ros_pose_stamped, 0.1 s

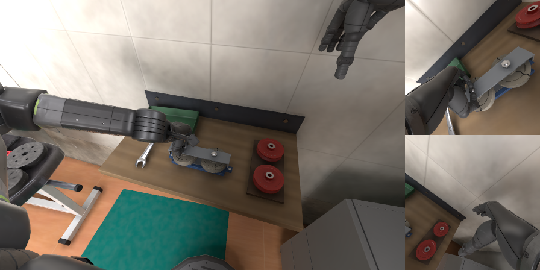R 472 -160 1263, 0 0 -100, 100 0 0, 96, tips 15 -12 123, 21 106 124, 4 106 125, -13 107 122, -28 104 102. L 431 162 939, 0 0 -100, -99 15 0, 5, tips 17 -32 106, 18 -60 109, 7 -45 62, -10 -42 56, -22 -42 51. Base. Head 14 46. Camera 81 -1 1415, 66 18 -73, 24 -97 -2
right_pose: {position: {x: 0.4724, y: -0.1597, z: 1.2635}, orientation: {x: 0.707, y: 0.707, z: 0.001, w: 0.000}}
right_gripper: {position: 0.0960}
right_thumb: {thumb_x: 0.0149, thumb_y: -0.0120, thumb_z: 0.1231}
right_index: {index_x: 0.0211, index_y: 0.1057, index_z: 0.1242}
right_middle: {middle_x: 0.0039, middle_y: 0.1063, middle_z: 0.1253}
right_ring: {ring_x: -0.0125, ring_y: 0.1067, ring_z: 0.1216}
right_little: {little_x: -0.0281, little_y: 0.1044, little_z: 0.1022}
left_pose: {position: {x: 0.4309, y: 0.1619, z: 0.9394}, orientation: {x: 0.652, y: -0.758, z: -0.001, w: 0.002}}
left_gripper: {position: 0.0052}
left_thumb: {thumb_x: 0.0170, thumb_y: -0.0322, thumb_z: 0.1064}
left_index: {index_x: 0.0180, index_y: -0.0599, index_z: 0.1085}
left_middle: {middle_x: 0.0068, middle_y: -0.0449, middle_z: 0.0622}
left_ring: {ring_x: -0.0104, ring_y: -0.0421, ring_z: 0.0562}
left_little: {little_x: -0.0219, little_y: -0.0416, little_z: 0.0509}
base: {forward: 0.0000, left: 0.0000, turn_left: 0.000}
head: {pan: 0.245, tilt: 0.802}

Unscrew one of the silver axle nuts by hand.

right_pose: {position: {x: 0.4724, y: -0.1598, z: 1.2639}, orientation: {x: 0.707, y: 0.707, z: 0.001, w: 0.001}}
left_pose: {position: {x: 0.4284, y: 0.1605, z: 0.9384}, orientation: {x: 0.828, y: -0.560, z: -0.001, w: 0.002}}
left_gripper: {position: 0.0000}
left_thumb: {thumb_x: 0.0174, thumb_y: -0.0359, thumb_z: 0.1041}
left_index: {index_x: 0.0192, index_y: -0.0517, index_z: 0.1047}
left_ring: {ring_x: -0.0106, ring_y: -0.0423, ring_z: 0.0560}
left_little: {little_x: -0.0212, little_y: -0.0408, little_z: 0.0516}
